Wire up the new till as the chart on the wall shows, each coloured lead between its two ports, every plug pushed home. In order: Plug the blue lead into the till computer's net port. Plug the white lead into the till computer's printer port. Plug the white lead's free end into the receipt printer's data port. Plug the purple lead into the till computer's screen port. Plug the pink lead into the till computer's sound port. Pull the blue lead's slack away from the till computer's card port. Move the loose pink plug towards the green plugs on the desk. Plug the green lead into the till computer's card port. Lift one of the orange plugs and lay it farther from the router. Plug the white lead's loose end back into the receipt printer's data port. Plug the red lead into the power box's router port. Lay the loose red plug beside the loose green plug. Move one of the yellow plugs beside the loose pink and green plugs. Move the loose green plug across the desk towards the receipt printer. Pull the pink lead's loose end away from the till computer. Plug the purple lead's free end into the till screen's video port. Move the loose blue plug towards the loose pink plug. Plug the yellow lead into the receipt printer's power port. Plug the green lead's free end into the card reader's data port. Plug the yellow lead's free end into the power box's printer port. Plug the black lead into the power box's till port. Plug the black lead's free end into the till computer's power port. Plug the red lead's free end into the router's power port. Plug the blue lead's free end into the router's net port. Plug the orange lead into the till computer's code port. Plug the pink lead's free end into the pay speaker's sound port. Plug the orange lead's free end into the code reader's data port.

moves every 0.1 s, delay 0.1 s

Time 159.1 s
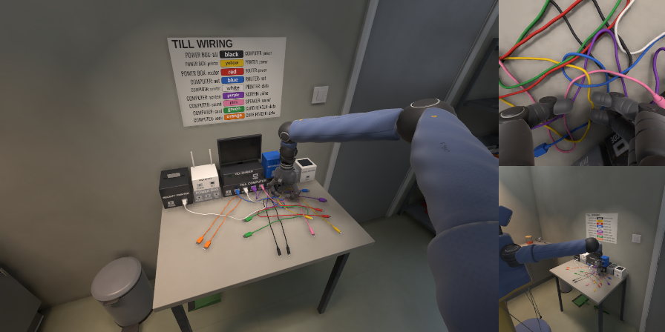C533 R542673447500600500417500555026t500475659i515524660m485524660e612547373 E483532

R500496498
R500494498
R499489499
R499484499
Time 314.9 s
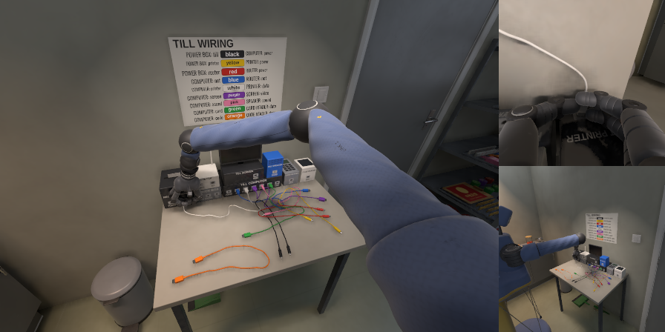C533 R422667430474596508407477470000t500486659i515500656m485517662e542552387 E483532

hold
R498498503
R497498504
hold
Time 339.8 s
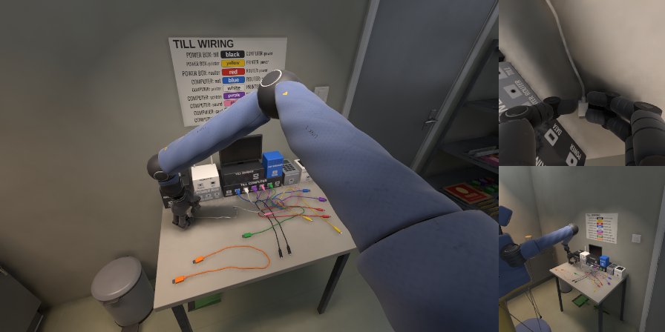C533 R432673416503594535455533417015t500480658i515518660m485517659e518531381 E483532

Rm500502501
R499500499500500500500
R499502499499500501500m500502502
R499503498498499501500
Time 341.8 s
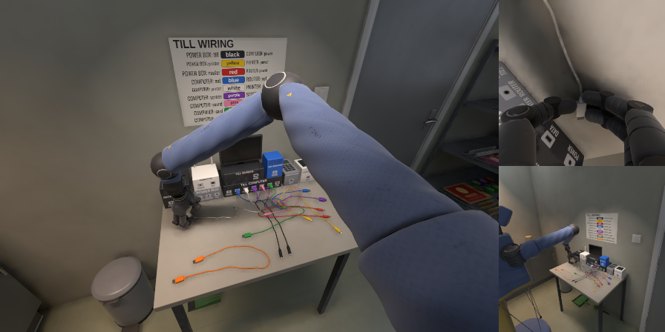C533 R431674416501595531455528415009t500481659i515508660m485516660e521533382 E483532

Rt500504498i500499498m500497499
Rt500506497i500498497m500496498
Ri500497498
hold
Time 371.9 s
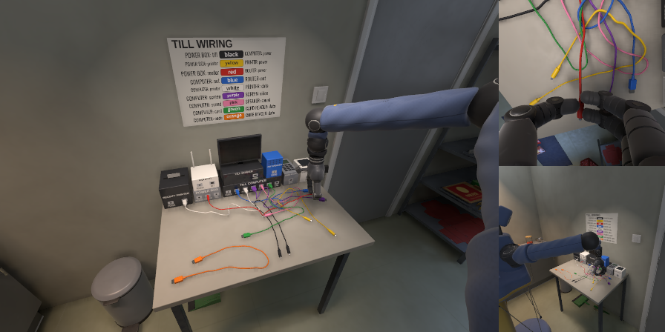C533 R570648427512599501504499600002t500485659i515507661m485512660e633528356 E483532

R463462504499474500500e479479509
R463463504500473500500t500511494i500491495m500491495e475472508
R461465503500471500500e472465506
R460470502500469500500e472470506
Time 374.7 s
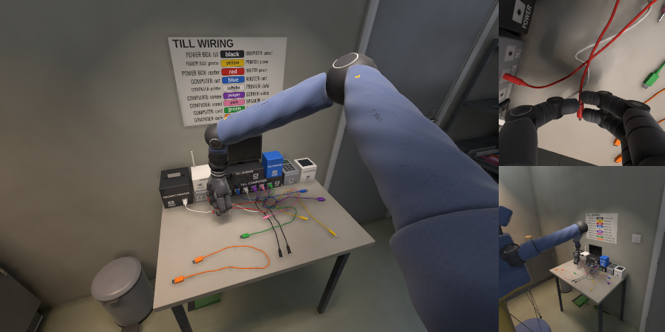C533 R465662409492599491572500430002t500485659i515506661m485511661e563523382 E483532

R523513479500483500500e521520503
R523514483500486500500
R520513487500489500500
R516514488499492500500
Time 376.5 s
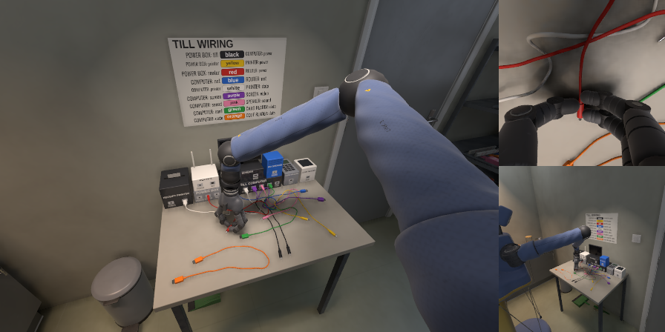C533 R478675400495599489588499452003t500485658i515509660m485512660e571531383 E483532

Rt500493500i500512500m500508500
Rt500495501i500507501m500505501
Rt500498500i500502501
hold
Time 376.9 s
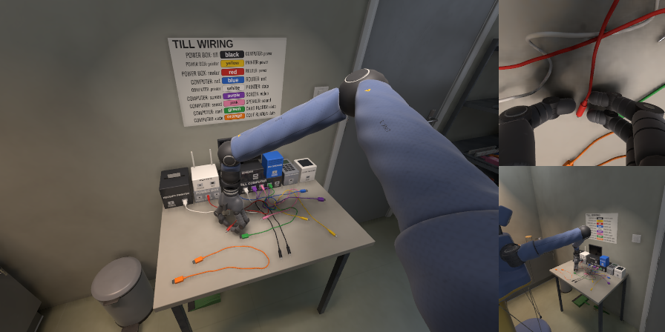C533 R478675400495599489588499452018t500479659i515520660m485519660e571531383 E483532

Rt500501500
hold
R500497499
R500494499
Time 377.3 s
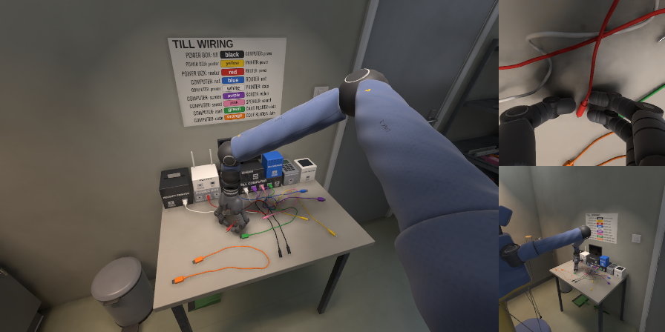C533 R478675400495599489588499452017t500480659i515519660m485519660e571531383 E483532

R500488499
R501481499500499500500
R507475500500496501500
R515469501500493500500
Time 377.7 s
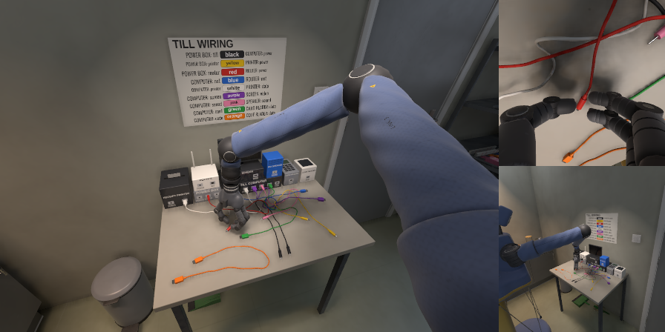C533 R479668400494599489589500454017t500480659i515519660m485519660e575527382 E483532

R525468503499488500500e527489492
R536471505499482500500e532493491
R547479507498477500500m500499500e537500491
R552486507498474500500e537504491
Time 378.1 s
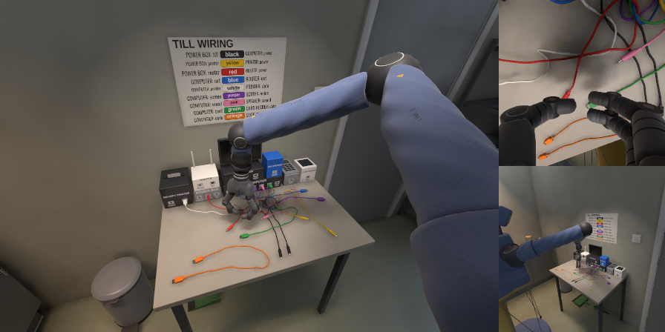C533 R494656402497599487597500477017t500480659i515519660m485519660e588522377 E483532

R556494508498473500500e535499489
R558497508498472500500
R559497508498471499500
R557497508498471499500e527503490
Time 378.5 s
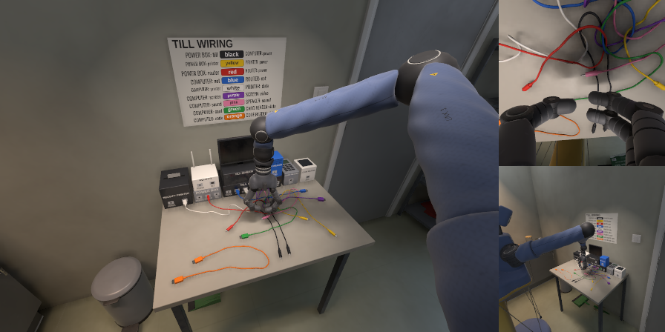C533 R519655406502599484598501518016t500480659i515519660m485518660e602520372 E483532

R557497508498471499500e527506490
R559498508498472499500
R557497508499472498500
R555496507499473498500
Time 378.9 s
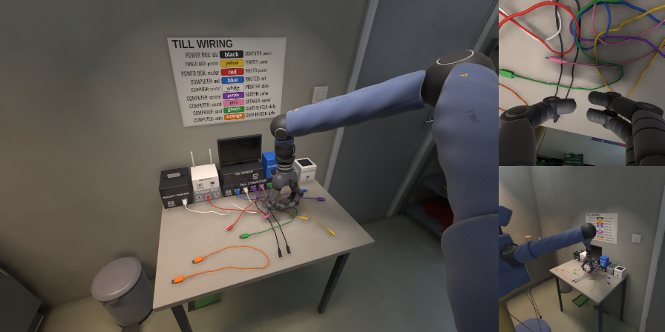C533 R543654409509598484583502556016t500480659i515519660m485518660e614520366 E483532

R549496506499476498500
R539496505499481498500e512493491
R528496504500486498500
R516496502500492499500
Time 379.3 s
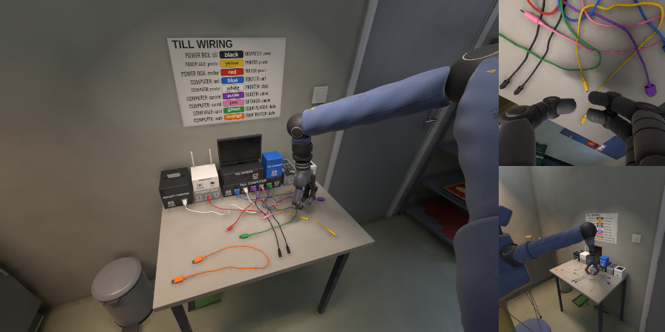C533 R561653412515598486563501578016t500480659i515519660m485518660e621517361 E483532

R507497500500497499500
hold
hold
hold
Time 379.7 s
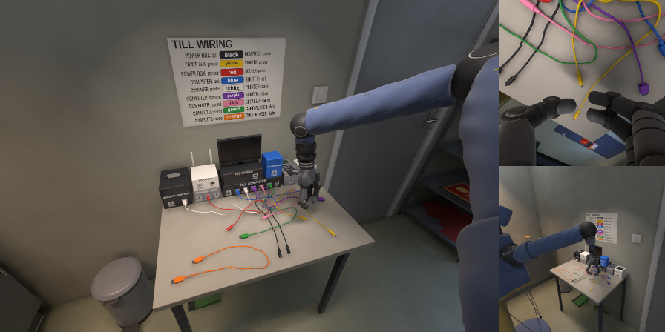C533 R563653412516598487561501579016t500480659i515519660m485518660e622517360 E483532

hold
hold
R500498499500504500500
R500498499500509500500
R499499499501519500500
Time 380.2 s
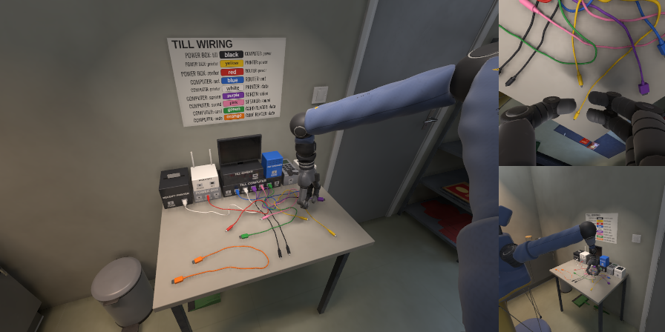C533 R563653412515598486564501577016t500480659i515519660m485518660e622517360 E483532

R498499499501529499500
R499499499500537499500e510513498
R499499499500542500500
R499498500500544500500
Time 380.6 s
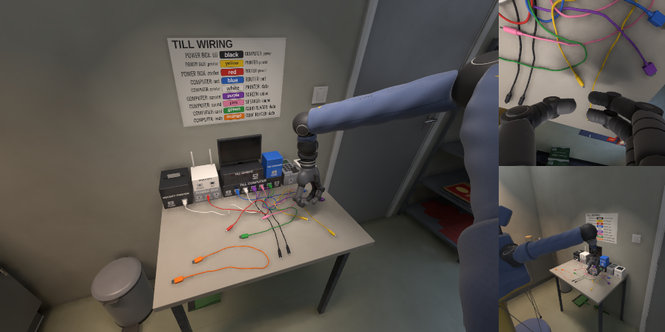C533 R563653412508598481591500541016t500480659i515519660m485518660e627522359 E483532

R500498499500544500500e521518491
R500498499500545500500
R499498499500545500500
R499499498500545500500e525518485
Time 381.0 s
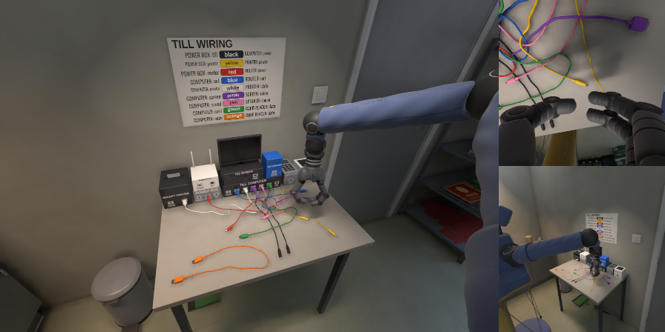C533 R562652412495598480597500478016t500480659i515519660m485518660e637530354 E483532

R499499498500544500500
R499498498500545500500
R499498498500545500500e525517481
R499499497500545500500
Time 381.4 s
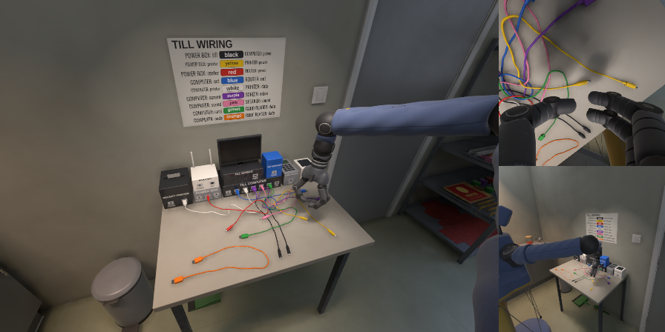C533 R562653412484598487563500422016t500480659i515519660m485518660e647536346 E483532

R499498498501544500500
R499499497500545500500e518512483
R498498498500545500500
R498498498500544500500
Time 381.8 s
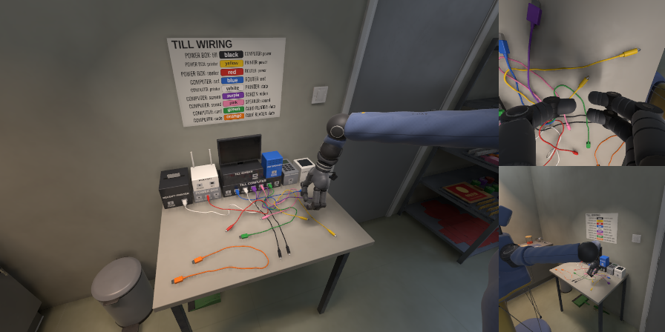C533 R561652412479598499502500400016t500480659i515519660m485518660e654540339 E483532

R498499498500545500500
R498499497500545500500e505505495
R498499498500545499500
R497498498500544499500
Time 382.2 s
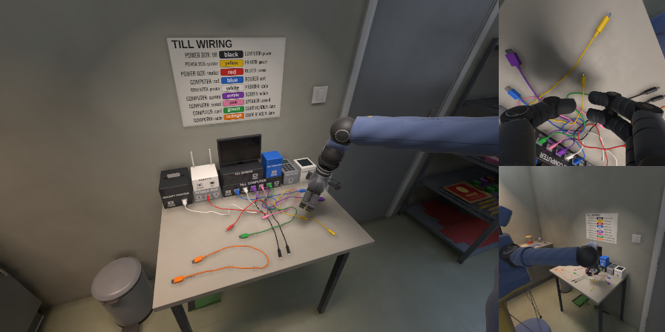C533 R560653412483598512441499420016t500480659i515519660m485518660e657543337 E483532

R497499498500543500500e493498507
R498498498501542500500
R498498498501542499500
R497498498500543499500
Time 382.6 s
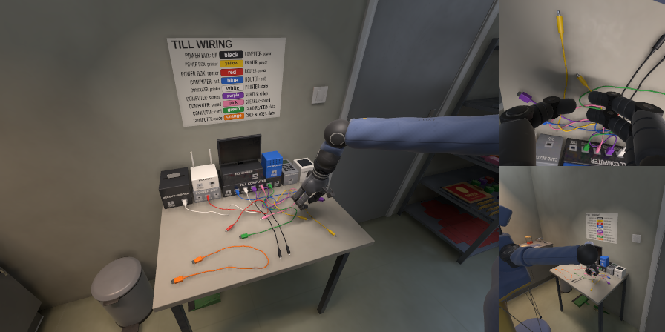C533 R560653412493598520405500470016t500480659i515519660m485518660e653542341 E483532

R497498499500543499500e481494519
R497499499500543500500
R497498500500543499500
R498499499500544499500e476494521
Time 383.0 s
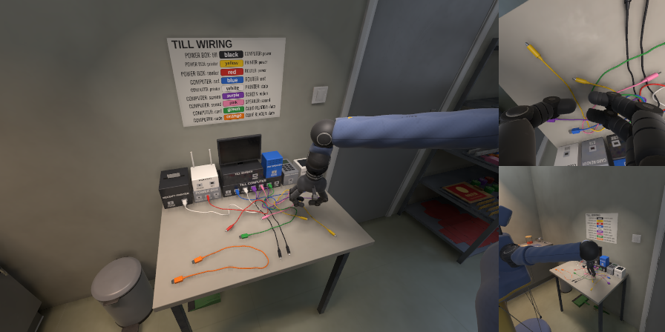C533 R560653412506598520405499532016t500480659i515519660m485518660e645540349 E483532

R497498500500545499500e471481521
R497498499500544499500e469471519
R497497500500544499500e471476517
R497497500500545499500e475485515
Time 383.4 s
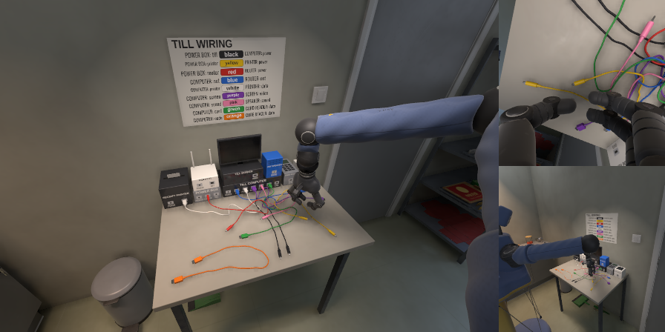C533 R559653412517598512444499583016t500480659i515519660m485518660e633530357 E483532

R498499500500545500500e475486513
R497499500500542500500
R497498500500537500500e486500509
R497498499500528500500
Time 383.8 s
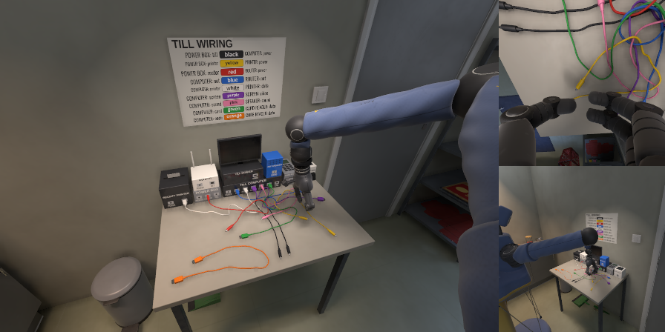C533 R559653412521598500503500600016t500480659i515519660m485518660e625526361 E483532

R498498499500517500500
R499498499500508499500
R499498499500503499500
R498498499500501500500
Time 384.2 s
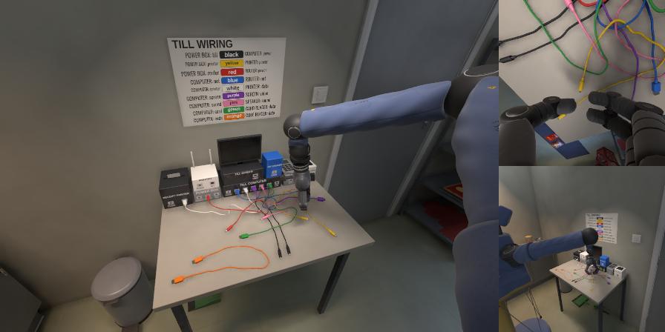C533 R558653412520598495526500597016t500480659i515519660m485518660e623527362 E483532

hold
hold
R500500499
R500505499500500501500
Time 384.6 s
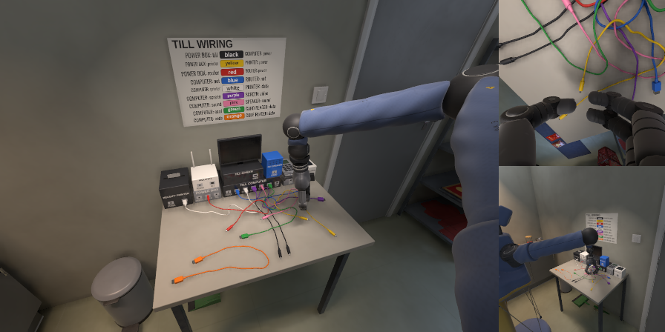C533 R558653412520598495527500596016t500480659i515519660m485518660e624527362 E483532

R500512498501500502500m500501500
R500522498501500504500
R499531498501500505500
R500533498501500505500e508520499
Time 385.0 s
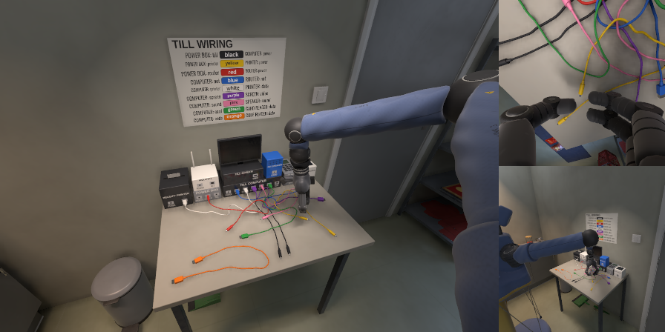C533 R558660412516599495527500596017t500480659i515519660m485519660e627533362 E483532

R499529499502500504500e507517499
R499522499e504513500
R499516499
R500511501
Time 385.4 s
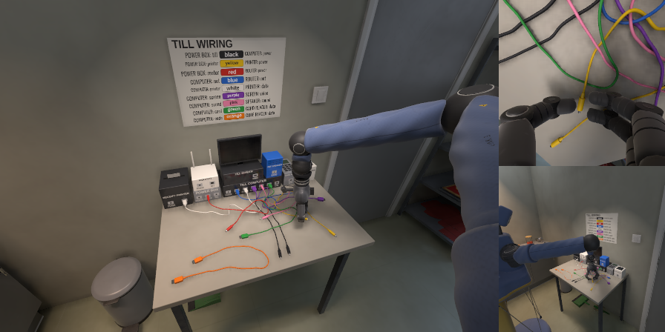C533 R558672412512599497527500596017t500480659i515519660m485519660e627538362 E483532

R501507503
R501504503
R501501502
hold
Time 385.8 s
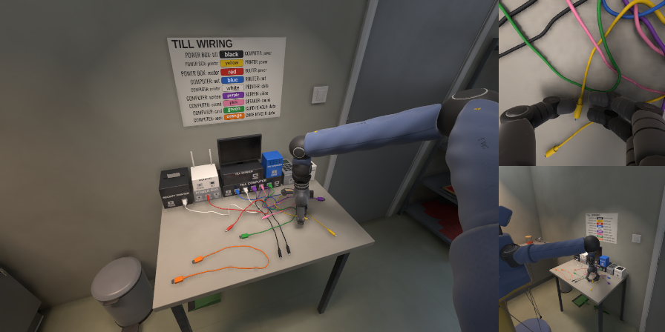C533 R558675414512599497527500596016t500480659i515518660m485519660e627539363 E483532

hold
Rt500504500i500497501m500495500
Rt500505500i500496501
Rt500505500i500495501m500495500
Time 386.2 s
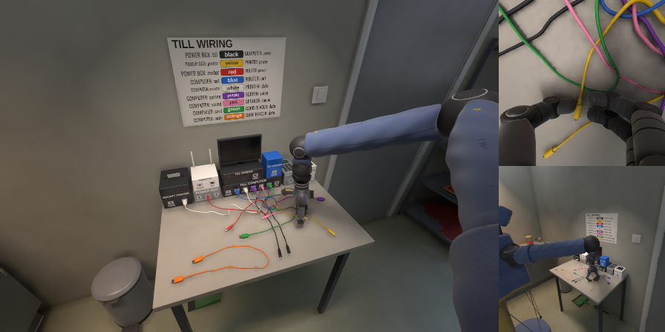C533 R558675414512599497527500596013t500482659i515517660m485517660e627539363 E483532

Rt500504500i500495500m500494500
Rt500504500i500494500m500495500
Rt500501500i500494500m500499500
Rt500498499i500494499
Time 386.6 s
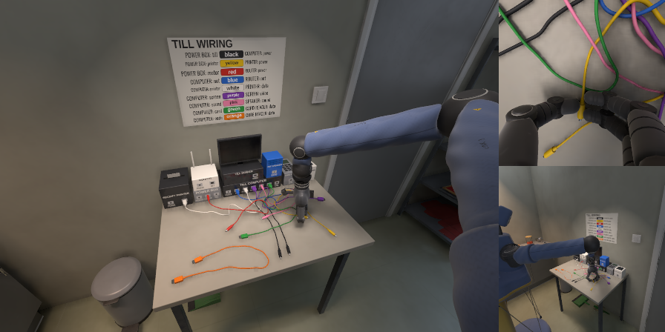C533 R558675414512599497527500596004t500486659i515511661m485513661e627539363 E483532

Ri500494499
Ri500494499
Ri500494500
Rt500503499i500499499m500498499
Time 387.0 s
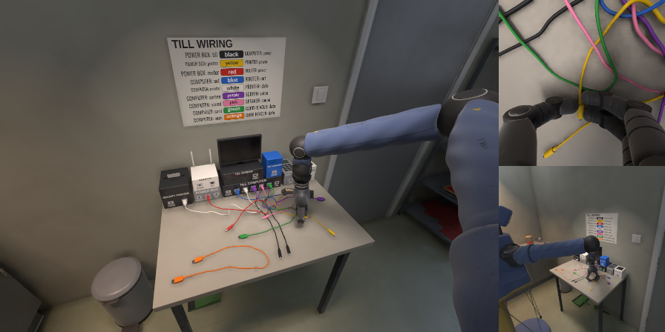C533 R558675414512599497527500596004t500483659i515507661m485513661e627539363 E483532

Rt500505498i500499498m500496498
Ri500499498
hold
hold
